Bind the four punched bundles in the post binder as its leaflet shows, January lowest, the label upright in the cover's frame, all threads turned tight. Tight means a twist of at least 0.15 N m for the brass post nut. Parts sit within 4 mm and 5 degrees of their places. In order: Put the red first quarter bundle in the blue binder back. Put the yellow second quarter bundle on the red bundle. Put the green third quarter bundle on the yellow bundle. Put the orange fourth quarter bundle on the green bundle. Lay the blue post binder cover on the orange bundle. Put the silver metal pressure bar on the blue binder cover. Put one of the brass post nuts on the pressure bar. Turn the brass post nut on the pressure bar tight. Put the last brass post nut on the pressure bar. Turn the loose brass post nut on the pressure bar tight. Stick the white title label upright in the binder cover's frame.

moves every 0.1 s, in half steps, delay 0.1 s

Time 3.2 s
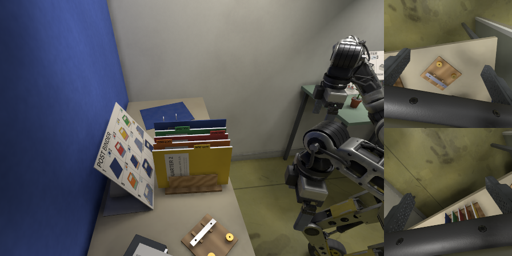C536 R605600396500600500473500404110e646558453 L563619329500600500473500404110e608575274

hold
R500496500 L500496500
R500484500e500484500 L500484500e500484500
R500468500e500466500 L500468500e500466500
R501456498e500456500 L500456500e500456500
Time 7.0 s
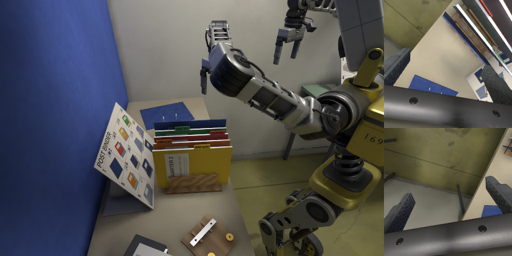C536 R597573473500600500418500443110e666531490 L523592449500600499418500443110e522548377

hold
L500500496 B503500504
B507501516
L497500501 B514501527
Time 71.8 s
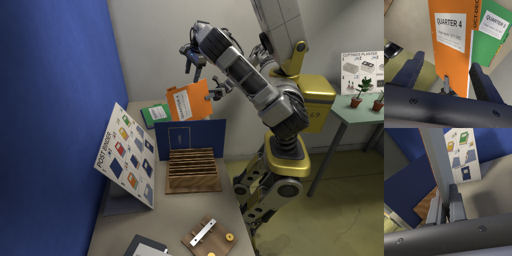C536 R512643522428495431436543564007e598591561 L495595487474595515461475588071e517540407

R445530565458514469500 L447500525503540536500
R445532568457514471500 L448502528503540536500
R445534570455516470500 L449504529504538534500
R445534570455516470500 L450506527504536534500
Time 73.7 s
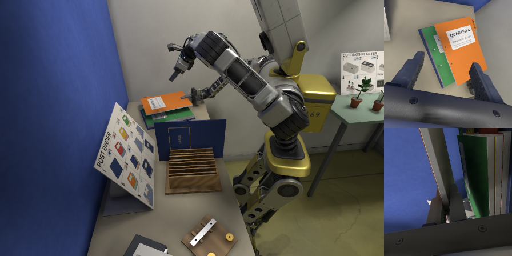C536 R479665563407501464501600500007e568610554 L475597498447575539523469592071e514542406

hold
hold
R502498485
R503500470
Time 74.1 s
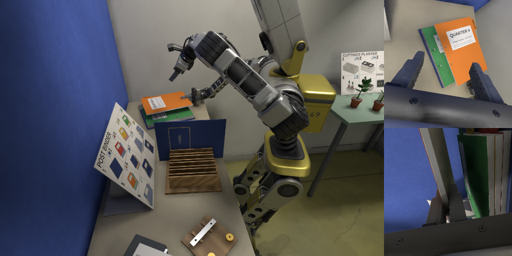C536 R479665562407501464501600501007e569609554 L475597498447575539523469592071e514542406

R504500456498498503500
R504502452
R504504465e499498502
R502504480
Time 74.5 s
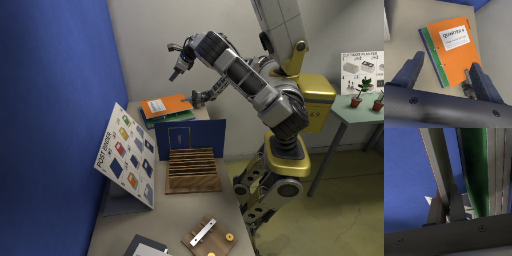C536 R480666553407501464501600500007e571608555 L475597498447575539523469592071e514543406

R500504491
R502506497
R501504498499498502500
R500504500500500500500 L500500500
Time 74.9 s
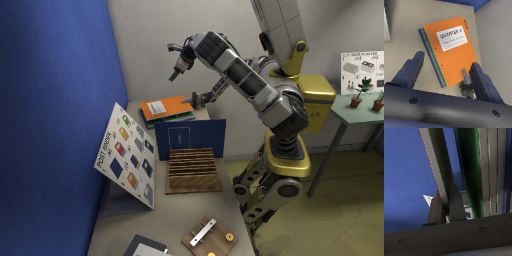C536 R480668552407501463501600500007e570608555 L475597498447575539523469592071e514543406

R500506500502500497500
R500506500503500495500
R500504500503500495500
R500502500502500497500
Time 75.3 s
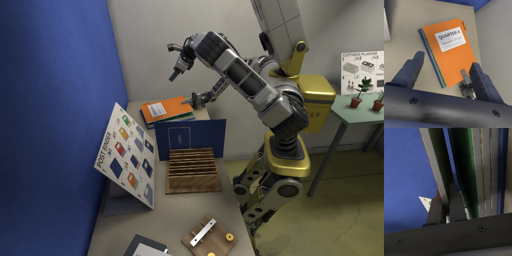C536 R480670552407507463506600503007e570607556 L475597498447575539523469592071e514543406

hold
R500498500499500502500
hold
hold
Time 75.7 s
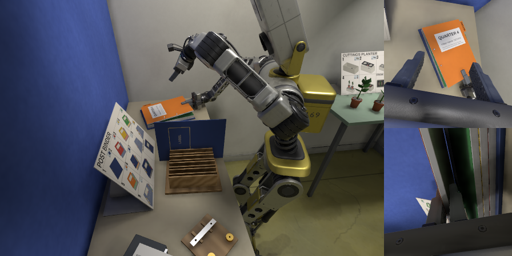C536 R480670552407509463508600503007e570607556 L475597498447575539523469592071e514543406

R501496498498500503517
hold
hold
hold
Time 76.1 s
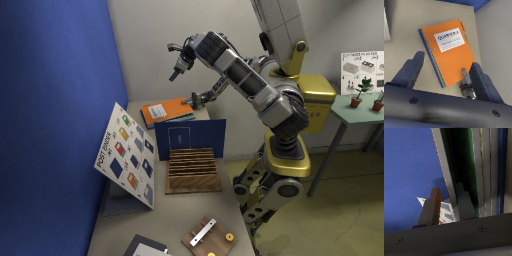C536 R480669552407507463507600503024e570607556 L475597498447575539523469592071e514543406

R502500501 L501500498
R503500506 L503502486498500496500
R508500514501500498500 L507508467496498491460
R518500524502500497500 L515516442491494483460
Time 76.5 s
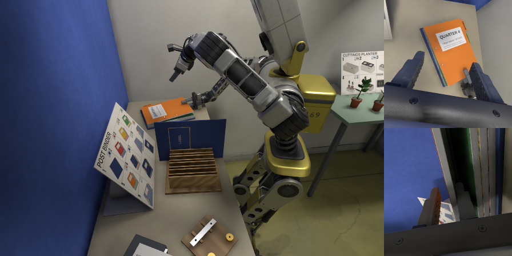C536 R481670553407508463507600503024e571607556 L476597494449578537521469593071e513542403

R528500536503500495500 L523520419485492478460e487488449
R534498545505500496500 L530522407483492472483e488488440
R542496544508498498516 L532524399483492470500e486496435
R552486534517496503500 L534526395481492469500e486502432
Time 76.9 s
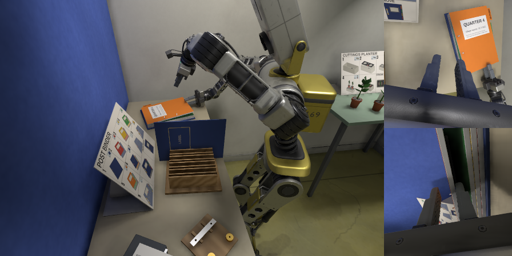C536 R488670562408512463510599506024e574605557 L482602475464590525510477597024e510540390

R562472521527492509500 L534524395481492469500e487504433
R567464499536486518500 L536522396481492469500e491506435
R566460480541482525500 L536522396480492470500e493508436
R561458465542482528500 L535522398482492471500e495510440
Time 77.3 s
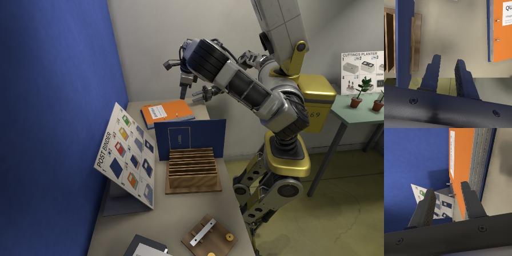C536 R502662563410510457496595532040e586598560 L490607452484598511501489599024e508541375

R560458456542480531500 L532520408483492474500e498512443
R556458449541480533500 L523514430487494479500e499510461
R553460447539480533500 L516508456492496486500
R552462444539480533500 L507504479
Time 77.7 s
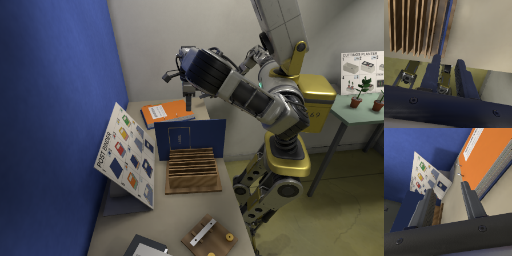C536 R515653552415504447468576556040e598592561 L495610436499600501495499600024e508543366

R551464442539480533500 L501500494497500498500
R551466439538478535500 L500500500
R548466440538478535500 L501500503500500500500
R548468440538480535500
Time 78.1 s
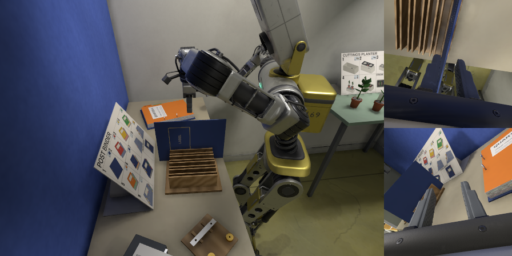C536 R526645539424500435442546568040e608587560 L496610436500600500495500600024e508544366

R549468438537482537500
R548470440535482536500
R542474446532482532500
R533482459523486524500
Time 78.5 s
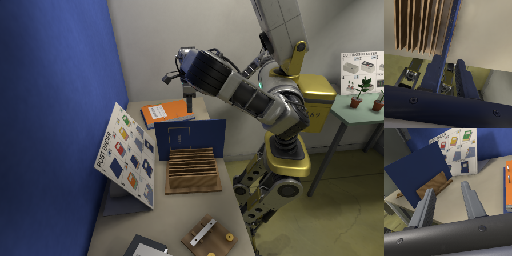C536 R536639526433500425426510566040e617582557 L496610436500600500495500600024e508544366

R521488475514492515500
R509494489507496508500
R502498497
hold
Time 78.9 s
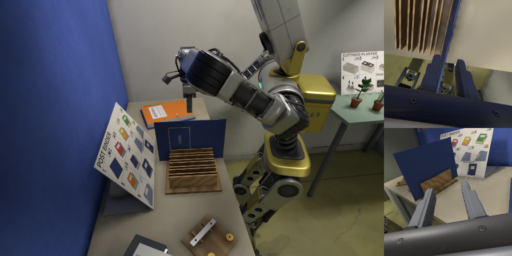C536 R539637522436500423423499564040e619581556 L496610436500600500495500600024e508544366

hold
hold
hold
R499502502
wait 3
L498512499
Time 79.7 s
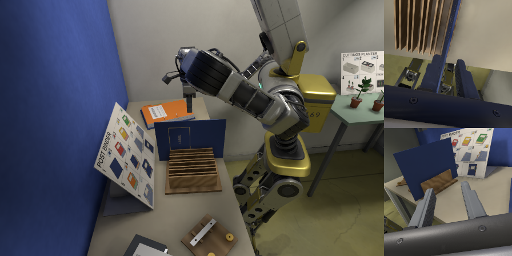C536 R539637522436500423423499564040e619581556 L496610436500600500495500600024e508544366

L498526499
L500542500
L500554500
L501558498e488518509
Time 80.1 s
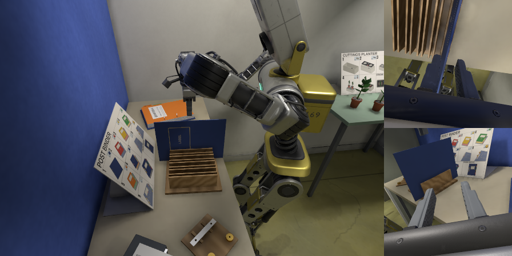C536 R539637522436500423423500564040e619581556 L495617436500600500495500600024e506547366

L500556500e490516510
L500554500e487518511
L500550500e488520509
L500538500e491516508
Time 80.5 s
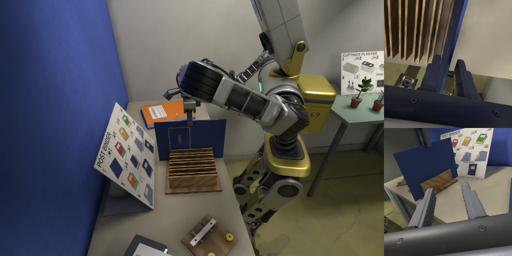C536 R539637522436500423423499564040e619581556 L495629436500600500495500600024e503551368

L500524500
hold
L500502500
L500500500500500500477
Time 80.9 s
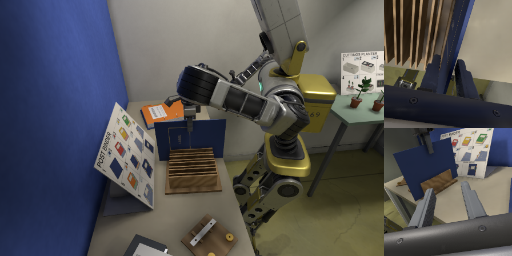C536 R539637522436500423423499564040e619581556 L495634436500600500495500600024e502552369

hold
hold
L500502500
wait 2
L500492500
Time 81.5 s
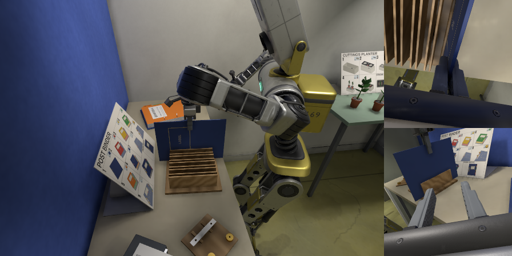C536 R539637522436500423423499564040e619581556 L495634436500600500495500600004e502552369

L500476500
L500446500
L500418500e520466488
L500398500e526458490
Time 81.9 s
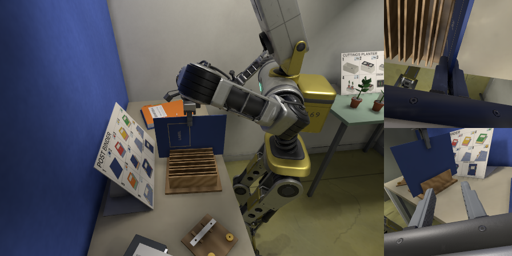C536 R539637522436500423423500564040e619581556 L495623436500600500495500600004e505548367

L501392503500498500500e526460494
L504410514500490500500e522466510
L506436531498480499500e516472529
L511474557498466499500e509480558
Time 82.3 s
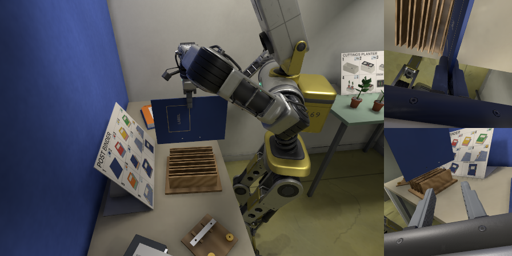C536 R539637522436500423423499564040e619581556 L496605438500600500490500599004e509542367

L517506579499456502500e505486581
L523528593499454502500e505496597
L526536600500454500500e508504603
L527538603501454498500e513512604
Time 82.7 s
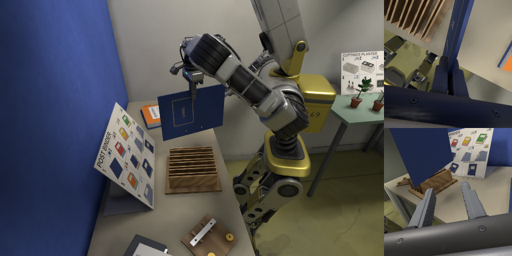C536 R539637522436500423423500564040e619581556 L501609458501600498454502589004e511540389

L528538601502456501500e516518601
L528538596502458501500e520522594
L526536588502462501500e517532583
L518526565502472501500e509536558
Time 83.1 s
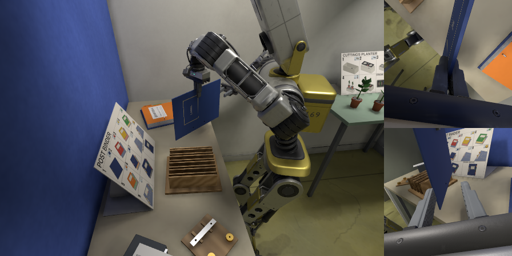C536 R539637522436500423423499564040e619581556 L506616477501600499431501572004e514543406

L511516541502484501500e504526534
L506506517502492501500
L502500504
hold
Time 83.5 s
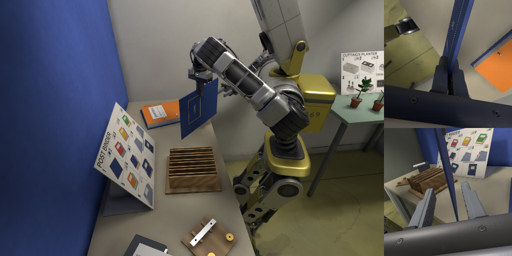C536 R539637522436500423423499564040e619581556 L508619485500600500423500564004e515548415

hold
R493500489500500500486
R482500476
R471500463499500497500
R462500453
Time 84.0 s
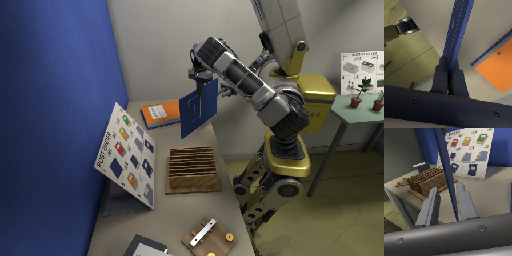C536 R536637519436500423423500564026e617582557 L508619485500600500423500564004e515548415

R460500452500500500500
R463500456
R475500467
R484498479
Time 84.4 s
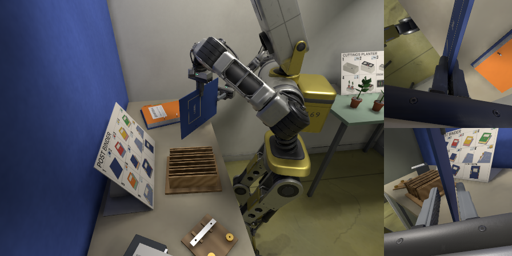C536 R528637509436500423423500564026e612585559 L508619485500600500423500564004e515548415

R492498491
hold
hold
R502500501500500500474
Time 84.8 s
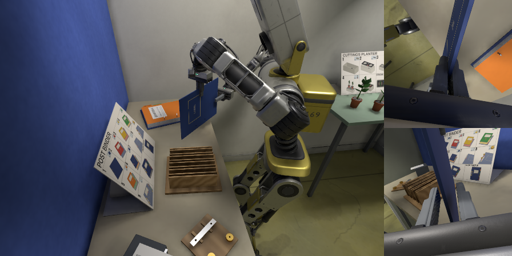C536 R526637507436500423423500564026e611585559 L508619485500600500423500564004e515548415

R500502500
hold
hold
R500500500
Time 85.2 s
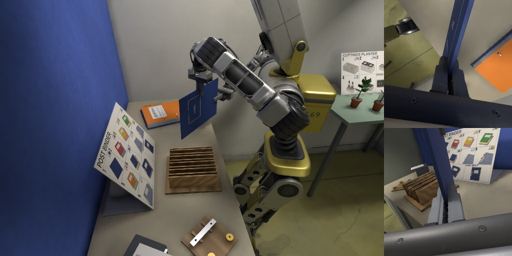C536 R526637507436500423423500564003e611585559 L508619485500600500423500564004e515548415

hold
hold
L500500500500500500522
hold
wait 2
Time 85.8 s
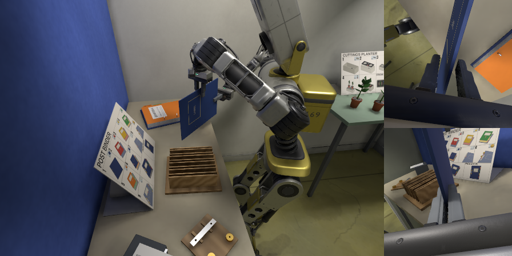C536 R526638507436501423423500564004e611585559 L508619485500600500423500564026e515548415

L500492500
L500476500
L498454499502502501500
L498432499502504501500
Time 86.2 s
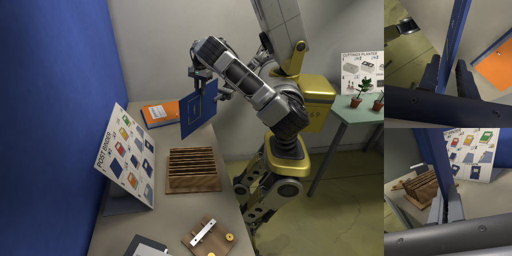C536 R526638507436501423423500564004e611585559 L508614485500600500423499564026e516547414

R495500504494500499500 L491428500503512506540e516470488
R488504514490502494500 L479442500508522514540
R474510529481506485500 L469462503512530520540
R457518547470510476500 L459478507510536526514
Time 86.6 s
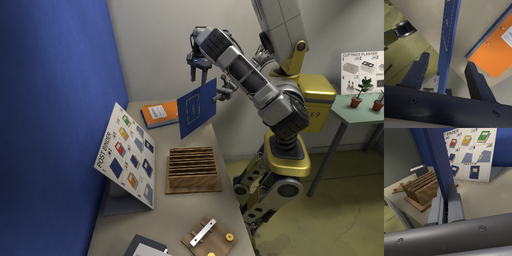C536 R523639510435500424425510565004e608586560 L504601485491599507434489575066e518541410

R445524561461512471500 L452486512508540530500
R442528566459512467500 L450492515507540532500e501492487
R442528566457512466500 L448494519506540533500e502492492
R443528564457514466500 L449492522503540536500
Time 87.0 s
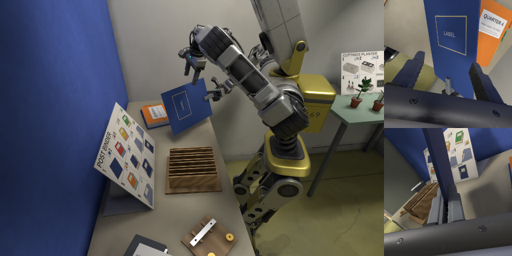C536 R513644523428496430435542564004e600590561 L494599488473595516460474588070e517540407

R443530564457516466500 L450492524503540536500
R442532566456514468500 L449494526503538536500
R442532566457514471500 L449494526501538535500
R442532566455516470500 L452494528499536534500e497504501
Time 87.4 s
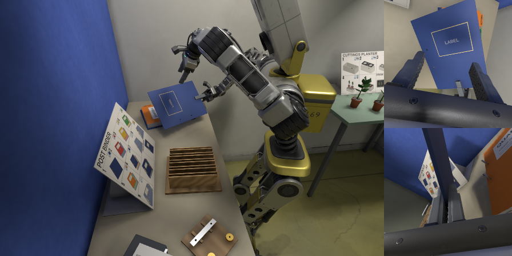C536 R498652539419494442460579547004e585598560 L482597494454583530501467594070e516540406

R441532568455518470500 L462496522500530528500e500502500
R441536568455518470500 L475496516501520519500
R445536565454518472500e445534480 L484498507500512512500
R448532563456518473500 L494498503
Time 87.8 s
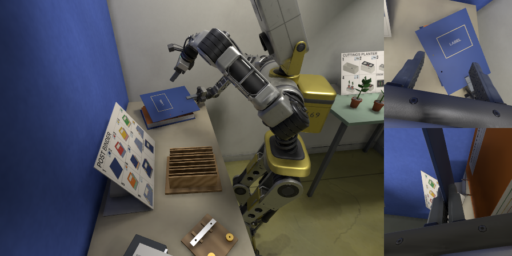C536 R485660554411497455486597520004e574605557 L475597498447576539523469592070e516541406

R456528553464514478500
R469520538474510485500
R482510520483506493500
hold
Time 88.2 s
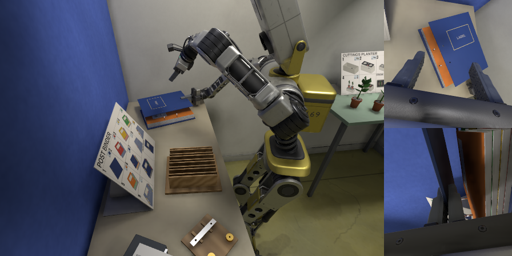C536 R478665562407501463501600500004e567610553 L475597498447575539523469592070e516541406

hold
R502498501
hold
hold
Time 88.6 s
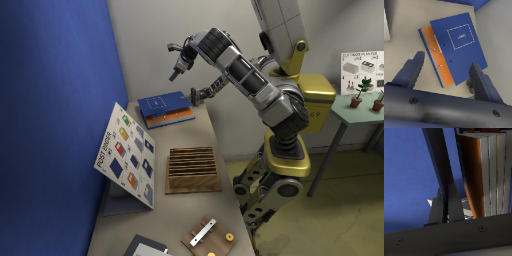C536 R478665562407501463501600500004e567611553 L475597498447575539523469592070e516541406

hold
hold
R501496498
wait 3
R506500485
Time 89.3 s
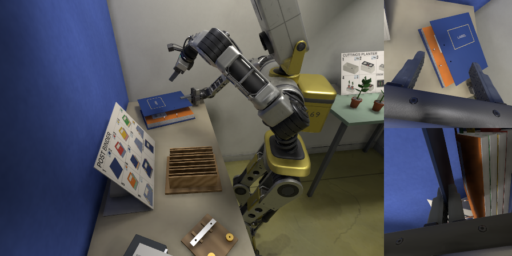C536 R478665562407501463501600500004e567610553 L475597498447575539523469592070e516541406

R513502468499502502500
R518504460
R520504456
R516504468500500504500
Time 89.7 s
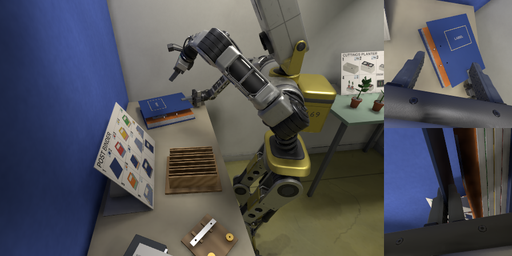C536 R481666555407501464501600500004e572608556 L475597498447575539523469592070e516541406

R509504484
R503506495
R499506497500500500500
R498506499499500497500
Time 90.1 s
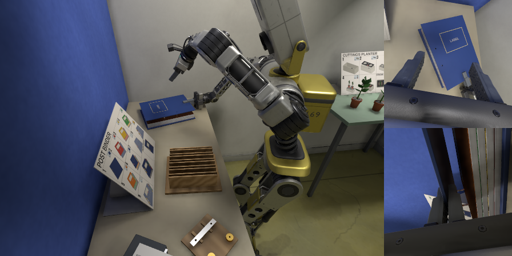C536 R483668552407500464500600500004e573608556 L475597498447575539523469592070e516541406

R500506500500500496500
R500506500503500495500
R500504500503500495500
hold
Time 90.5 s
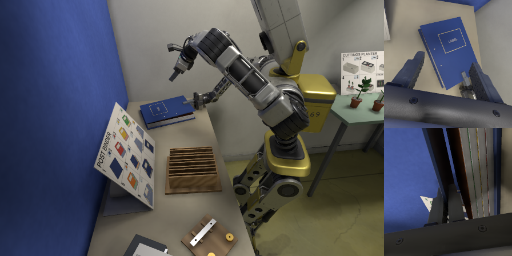C536 R483669552407506464506600502004e573607556 L475597498447575539523469592070e516541406

hold
hold
R500498500499500502510
R500498500499500502508
hold
